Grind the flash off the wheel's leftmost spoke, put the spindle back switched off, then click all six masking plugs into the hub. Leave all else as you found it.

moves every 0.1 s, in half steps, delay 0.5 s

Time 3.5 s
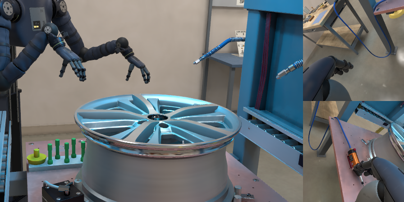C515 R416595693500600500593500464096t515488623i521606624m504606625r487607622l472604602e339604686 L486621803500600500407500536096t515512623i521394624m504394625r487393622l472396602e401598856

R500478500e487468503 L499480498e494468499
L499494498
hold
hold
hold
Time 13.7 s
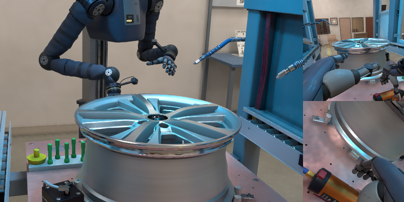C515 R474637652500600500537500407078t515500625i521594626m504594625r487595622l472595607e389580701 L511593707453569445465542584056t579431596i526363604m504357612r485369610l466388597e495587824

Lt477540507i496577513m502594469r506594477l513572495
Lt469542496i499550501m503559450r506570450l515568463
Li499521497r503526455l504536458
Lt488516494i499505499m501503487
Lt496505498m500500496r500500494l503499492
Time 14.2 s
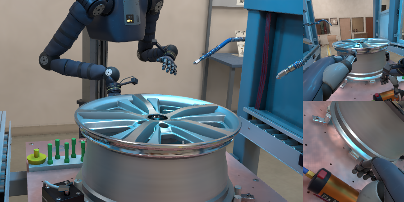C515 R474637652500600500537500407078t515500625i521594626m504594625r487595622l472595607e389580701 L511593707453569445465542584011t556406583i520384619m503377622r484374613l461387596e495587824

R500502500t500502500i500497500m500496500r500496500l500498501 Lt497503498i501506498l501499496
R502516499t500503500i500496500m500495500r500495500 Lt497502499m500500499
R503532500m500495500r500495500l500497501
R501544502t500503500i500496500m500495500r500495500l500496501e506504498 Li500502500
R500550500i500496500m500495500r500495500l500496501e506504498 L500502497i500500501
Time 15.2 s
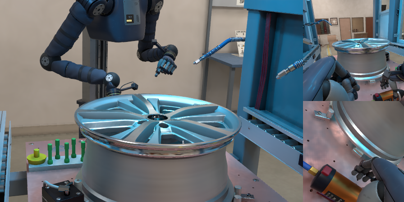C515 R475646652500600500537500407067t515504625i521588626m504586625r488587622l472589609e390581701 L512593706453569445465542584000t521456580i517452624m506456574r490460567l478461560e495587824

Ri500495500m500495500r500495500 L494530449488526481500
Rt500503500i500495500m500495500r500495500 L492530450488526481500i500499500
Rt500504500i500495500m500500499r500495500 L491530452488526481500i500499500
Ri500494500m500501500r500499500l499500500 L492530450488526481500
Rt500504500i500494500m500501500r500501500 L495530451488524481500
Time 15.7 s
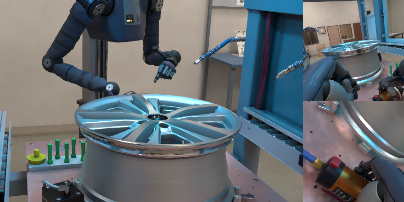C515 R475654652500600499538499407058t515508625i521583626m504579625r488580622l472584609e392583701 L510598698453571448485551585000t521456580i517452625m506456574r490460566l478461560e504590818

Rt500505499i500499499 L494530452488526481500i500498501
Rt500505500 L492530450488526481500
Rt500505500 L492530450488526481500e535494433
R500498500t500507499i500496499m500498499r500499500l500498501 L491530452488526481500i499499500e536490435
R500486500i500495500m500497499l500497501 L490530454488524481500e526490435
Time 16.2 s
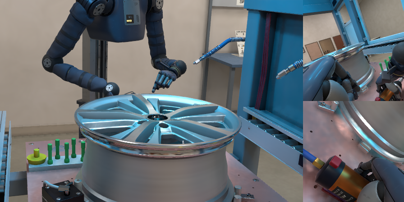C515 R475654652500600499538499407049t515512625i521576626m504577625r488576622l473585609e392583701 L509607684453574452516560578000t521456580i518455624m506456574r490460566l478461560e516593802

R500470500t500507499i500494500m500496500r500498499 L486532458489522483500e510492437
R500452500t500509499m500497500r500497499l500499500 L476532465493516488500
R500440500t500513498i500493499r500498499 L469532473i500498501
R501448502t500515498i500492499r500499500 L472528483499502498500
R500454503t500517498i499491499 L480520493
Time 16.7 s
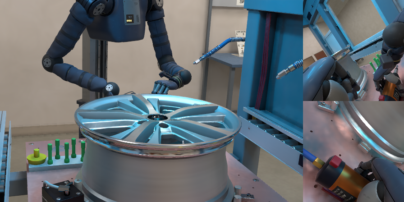C515 R475654652500600500537500407043t515518624i521576625m504577625r488577622l472585609e392583701 L507616670455577455545563564000t521456580i517454624m506456574r490460566l478461560e525592784

R500470500 L489510499
R500484500t500518497i499489498m500495498r500498500l500499500
hold
Rt500520496i500487497m500494498
hold
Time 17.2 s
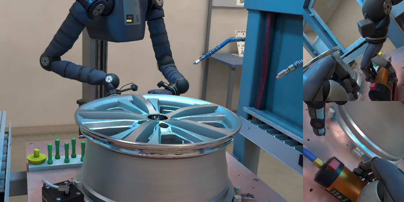C515 R475644652500600500537500407047t516514625i521577626m504577626r487577622l472584609e390581701 L501624662456579456555562556000t521456580i518453624m506456574r490460566l478461560e524591771

Rt500522495m500493498r500497500l500499500
Rt500523495i499486497 L500498503
Rt500524494
Rt500525494i500485497m500492498r501496499l500499500
Rt500526494i500484497 L500500503
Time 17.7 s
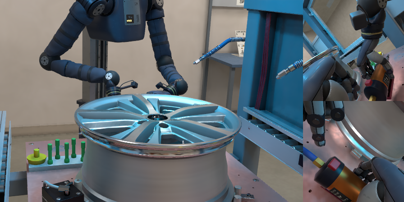C515 R475642652500600500537500407047t516515625i521577626m504577626r487578622l472583609e389581701 L500625662457579456555562556000t521456580i518453624m506456574r490460566l478461560e523592771

Rt500527494l500499500
Rt500529493i499483497l500499500
L493504500
Rt500531492i499482496m501491498l500499500 L479516496
L472520493
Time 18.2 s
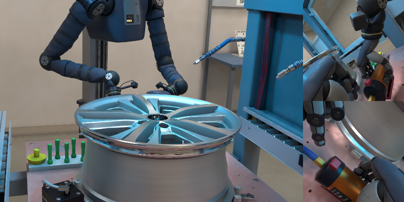C515 R475642652500600499537500407046t516516624i521577626m504577626r488577622l473581609e389581701 L500625662457579456555562556000t521456580i518453624m506456574r490460566l478461560e523592771

Rt500533491i500481495m500490497l500498500 L472514493
L475506494
Rt501535490i500480495m500490497r500495499 L476502495
Rt501537489i499480495l500498500 L476500495
L476502495i499497501
Rt502539488i499479495m501489497 L482502496i499497501
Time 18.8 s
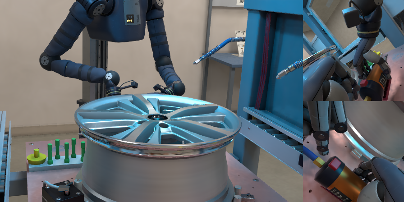C515 R475642652500600499537500407046t516516624i521577626m504577626r488577622l473581609e389581701 L496628661456579456555562556000t521456580i518453624m506456574r490460566l478461560e520592770

Li499496501
Rt503541487i500477495m501488497l499498500 L506492505i499495502
L528478514
Rt504542485i500476494l499498500 L548464526501496502500i499495502
Rt503543484i499475493m500487496r501494499l499497500 L553456540505490506500i500499500
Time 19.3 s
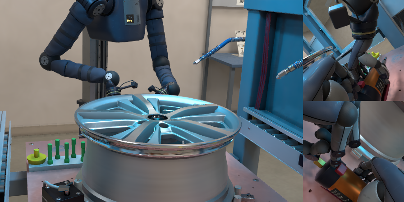C515 R475642652500600499537500407046t515516624i521576625m504577625r487577621l473579609e389580701 L490629659457579456555562556000t521456580i518455624m506456574r490460566l478461560e517593768

L544454547508484514500i500502499
Rt502544484i499474493m500486496l499497500 L531454550512478519500
R504482499503502498500t502545483i500473493r500494499 L522458551513474520500
R516460495510502493500 L519460554514474522500i500498501
R530436490515502486500t502546482i500472492r500494499l499497501 L520460553514474522500i500498501
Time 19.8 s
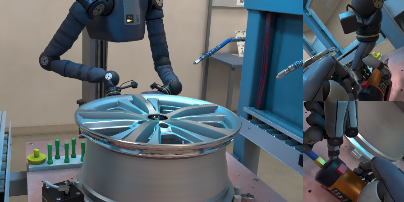C515 R475642652500600500537500407045t515516624i521576626m504577626r487577621l473579609e389581701 L495625661457579456554562557000t521456580i517450625m506456574r490460566l478461560e520592772

R541416488521504481500e514512456 L521460550514472522500
R547406486525504481500e524518449 L519460551514472522500
R549402485525504481500l499498500e534522449 L519460554514474522500
R549402485526504478500e544524452 L517460552514474522500
R549402488526504478500e552526450 L517460552514474522500
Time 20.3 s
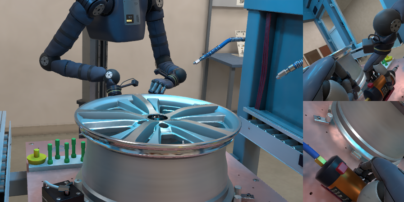C515 R476639652502600503537502407045t516517624i521577626m504577626r487577621l473578609e390581700 L503613675453576455530561573000t521456580i518454624m506456574r490460566l478461560e522593790

R546402485527504479500e563526447 L516462551513474520500
R545402480527506479500e569522445 L516466543512478516500
R542404473526506478500e570516444 L510474533510484513500
R537404466521506479500e572510442 L507484522507488510500
R532404460514508482500e571504438 L503490513505492506500
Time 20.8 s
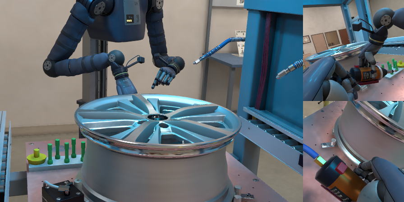C515 R490616649520595525535517408045t516517624i521577626m504577626r487577621l473578609e397586688 L509602689450572452497554584000t521456580i518453624m506456574r490460566l478461560e517591808

R528404454507512487500e556492419 L500494507
R522406450501514489500e527468397
R517408444500514490500e501446383
R514410439500514490500e489432387
R513412435498516491500t502546482m501485495r501493499l497497500e495432401
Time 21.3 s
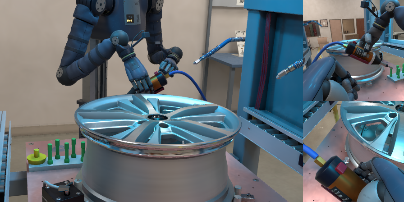C515 R503590644539581545535532412045t516517624i521577626m504577626r487577621l473578609e416591674 L512594699449570450474543587000t521456580i518453624m506456574r490460566l478461560e511589819

R514418429497516490500e498434418
R518426425499516488500e509448440 L500500503
R522440417500518487500e525466461
R526456412502524486500e533480474
R528472408502528486500e533490484
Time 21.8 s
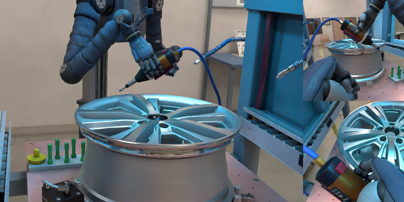C515 R510566630551575542528531409045t515517624i521577626m504577626r487577621l473578609e423580647 L513593700449570450472542587000t521456580i518453624m506456574r490460566l478461560e510588819

R531486406502530486500e536494490
R531496406502530486500e535498493
R532502407502528486500e536498495
R533504409502528486500e540496497
R535504408500528487500e545494496
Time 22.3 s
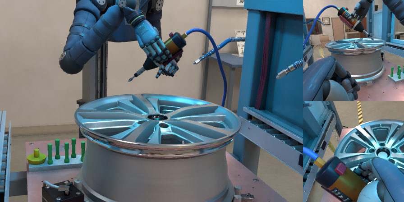C515 R517550607564570532515530406045t514517624i521577626m504577626r487577621l473579609e428568632 L513593700449570450472542587000t521456580i518453624m506456574r490460566l478461560e510588819

R533504409500528487500e549490495
R533504409502528486500e551486494
R530502417500526487500t506546482r501493499l497495501
R525500431500522490500
R519496450501518492500
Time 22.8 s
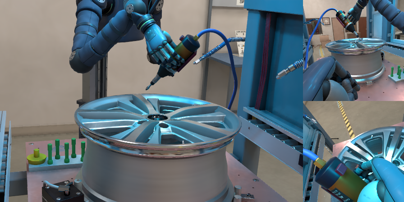C515 R529551578579560514492532406045t513517624i521577626m504577626r487578622l473579609e441566629 L513593700449570450472542587000t521456580i518453624m506456574r490460566l478461560e510589819

R513494467500514493500
R505492484l497496500
R500490497
hold
hold
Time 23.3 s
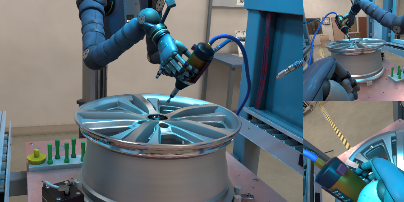C515 R537554556585552499477536410045t513517624i521577626m504577626r487578622l472580609e452562628 L513593699449570450472542587000t521456580i518453624m506456574r490460566l478461560e510589819

hold
Rt507546482l497495501
R496492505500502497500
R495488506 L496498505
R495486506l497497500
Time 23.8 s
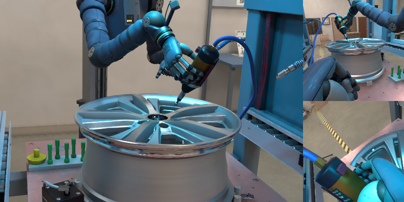C515 R540554550586550494473536411045t513517624i521577626m504577626r487578622l472580609e456560627 L513593700449570450473542587000t521456580i518453624m506456574r490460566l478461560e510589819

hold
hold
hold
hold
hold
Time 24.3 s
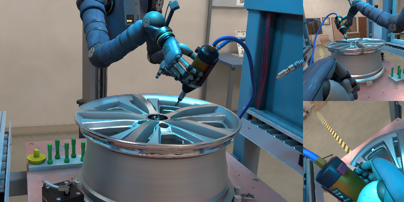C515 R540554550587549493472537411045t514517624i521577626m504577626r487578622l472579609e455560628 L512593700449570450473542587000t521456580i518453624m506456574r490460566l478461560e510589819

hold
hold
R500504500
R507518492
R513526485
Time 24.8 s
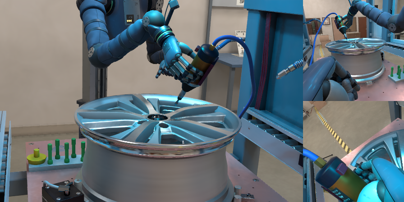C515 R540554550587549493472537411045t514517624i521577626m504577626r487578622l472579609e455560628 L512593700449570450473542587000t521456580i518453624m506456574r490460566l478461560e510589819

R516522478
R513508490t506546482l497496500
R508496504
R507488510
R506490511r500495500l498495501
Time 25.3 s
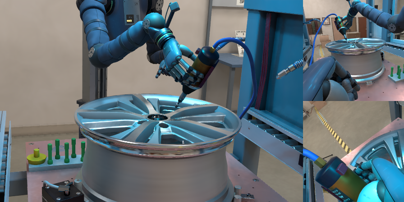C515 R541557549587549494472537411045t514517624i521577626m504577626r487578622l472579609e457560628 L512593700449570450473542587000t521456580i518453624m506456574r490460566l478461560e510589819

R507492512
R507492510
R507492510t502546482r500494499l498497500
R507490510
R506490511
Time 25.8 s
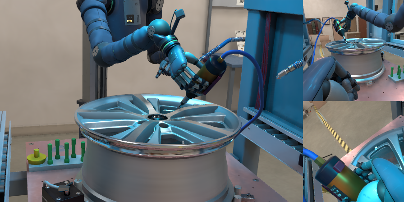C515 R545560547587550494472537411045t517517624i520577626m503576625r488576621l472578609e460559628 L512593700449570450473542587000t521456580i518453624m506456574r490460566l478461560e510589819

R506490511t501546482l499497500
R506492511
R507492510
R507492510
R507492510t501546483
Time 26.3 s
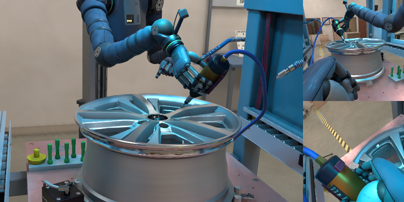C515 R548560549587550494472537411045t518517624i520577626m503576625r487576622l471578609e462559629 L512593700449570450473542587000t521456580i518453624m506456574r490460566l478461560e510589819

R507492510
R509492511
R507492512t500546482r501494499
R507492510
R506492508
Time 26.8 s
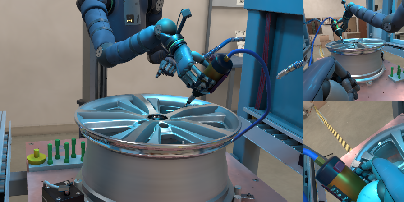C515 R550560551587550494472537411045t517517624i520577626m503576625r487576622l472578609e463560630 L512593700449570450473542587000t521456580i518453624m506456574r490460566l478461560e510589819

R506492508
R507492510
R507492510
R506492511
R506492511
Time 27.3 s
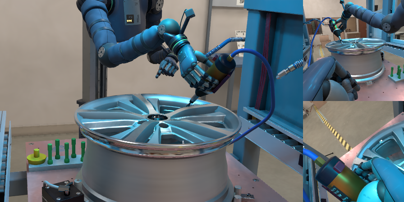C515 R553560553587550494472537412045t516517624i520577626m503576625r487576622l472578609e465560630 L512593700449570450473542587000t521456580i518453624m506456574r490460566l478461560e510589819

R507494510
R507494510t499546482m502486496l499496500
R507492510
R507492510
R507492510
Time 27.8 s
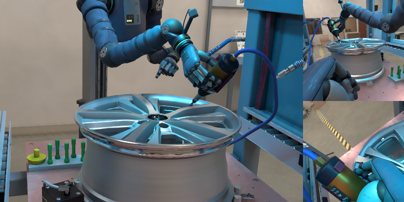C515 R555560555587550494472537412045t516517624i520577626m503576625r487576622l472578609e466560631 L512593700449570450473542587000t521456580i518453624m506456574r490460566l478461560e510589819

R507494510
R507494510
R507494510
R507494510
R504492509
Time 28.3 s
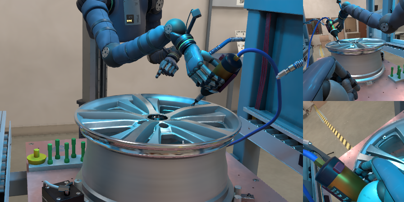C515 R558560557587550494472537412045t515517624i520577626m504576625r487576622l472579609e468560632 L512593700449570450473542587000t521456580i518453624m506456574r490460566l478461560e510589819

R504492509e499498498
R506492508e499498498
R506494508
R507494510
R507492510
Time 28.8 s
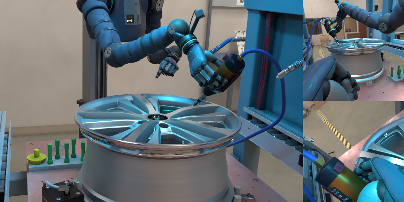C515 R561560559587550494472538412045t514517624i520577626m505576625r487576622l473579609e470560633 L512593700449570450473542587000t521456580i518453624m506456574r490460566l478461560e510589819

R507492510
R507494510
R507494510
R507492510
R507492510t502545482m500486496
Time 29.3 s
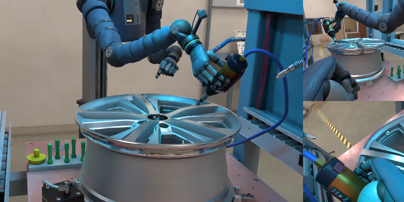C515 R563560560587550494472538412045t514517624i520577626m505576625r487576622l473579609e471560633 L512593700449570450473542587000t521456580i518453624m506456574r490460566l478461560e510588819

R506494511
R504494509
R506494511
R507492510
R507492510
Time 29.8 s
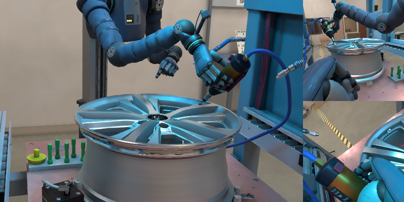C515 R566560562587550494472538412045t514517624i520577626m505576625r487576622l473579609e473559634 L512593700449570450473542587000t521456580i518453624m506456574r490460566l478461560e510588819

R507492510l497496501
R506494511
R504490512
R493476520
R482462529t503545483l497497500
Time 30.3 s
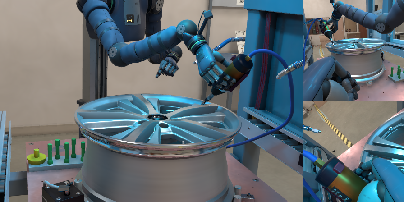C515 R568561564587550494472537412045t514517624i520577626m504576625r487576622l473578609e474559635 L512593700449570450473542587000t521456580i518453624m506456574r490460566l478461560e510588819

R480450523
R488448514
R493462508
R496482505
hold
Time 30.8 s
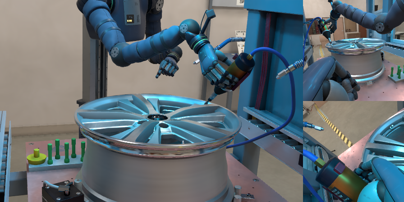C515 R570559567587550494472537412045t513517624i520577626m504577625r487577622l472579609e475560636 L513593700448570450472542587000t521456580i518453624m506456574r490460566l478461560e510588819

Rt506546483
hold
hold
hold
R495492504
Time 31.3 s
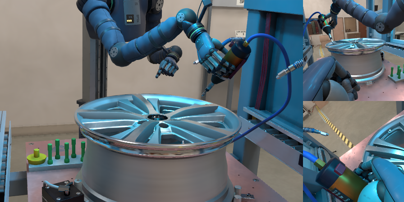C515 R568551570587549493472537411045t512517624i520577626m504577625r487577622l472579609e475559636 L512593700449570450473542587000t521456580i518453624m506456574r490460566l478461560e510588819

hold
hold
hold
hold
Rt507546483r500493499
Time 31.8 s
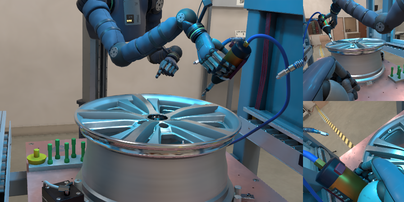C515 R568551570587549493472537411045t513517624i520577626m504577625r487577622l472579609e475559636 L512593700449570450473542587000t521456580i518453624m506456574r490460566l478461560e510588819

hold
hold
hold
hold
hold
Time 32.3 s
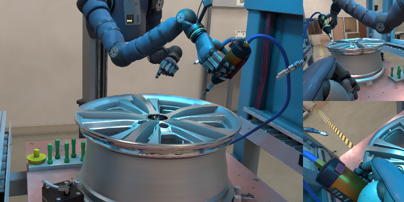C515 R568552570587549493472537411045t513517624i520577626m504577625r487577622l472579609e475559636 L512593700449570450473542587000t521456580i518453624m506456574r490460566l478461560e510588819

hold
hold
hold
hold
R495496504
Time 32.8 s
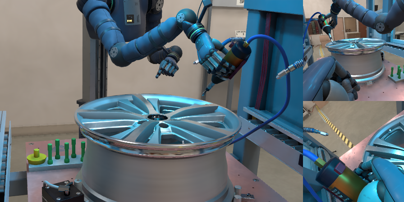C515 R568552570587549493472537411045t514517624i520577626m504576625r487577622l472579609e475559636 L512593700449570450473542587000t521456580i518453624m506456574r490460566l478461560e510588819

R491518492496502495500
R489538479493502490500
R495538474e484512499
R506522478498502497500e499496496
R511504491
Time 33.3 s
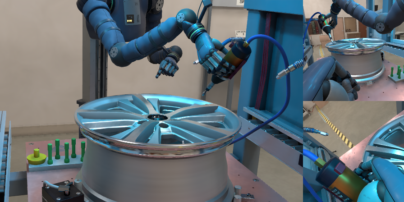C515 R568552570587549493472537411045t514517624i520577626m504576625r487577622l472579609e475559636 L512593700449570450473542587000t521456580i518453624m506456574r490460566l478461560e510588819

R510496507
R508492514i501471491m501487497l497496500
R506492511
R504492509
R503492510
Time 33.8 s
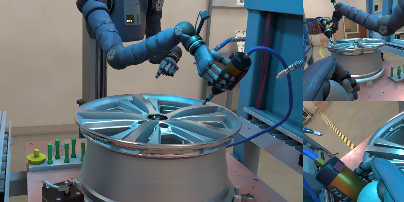C515 R568561564589546491472536411045t517517624i520577626m504576625r487575622l472578609e473562636 L512593700449570450473542587000t521456580i518453624m506456574r490460566l478461560e510589819

R496482518
R486466521t502546482l499496500
R474456512
R462456496
R442470474
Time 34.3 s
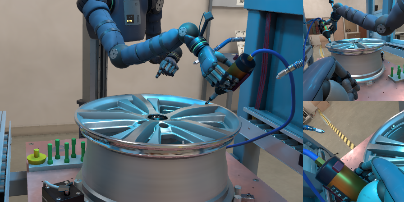C515 R571561566588546491472535411044t517517624i520577626m504576625r487575622l471577609e474561637 L512593700449570450472542587000t521456580i518453624m506456574r490460566l478461560e510589819

R425486454
R417498445e442502474
R419496446499500498500
R429496456
R443494468
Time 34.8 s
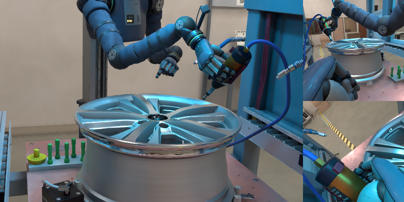C515 R567554568588546490472535411044t515517624i520577625m504576625r487575622l472578609e472562636 L513593700448570450472542587000t521456580i518453624m506456574r490460566l478461560e510589819

R461492479
R476492488
R486492495
hold
R495492504
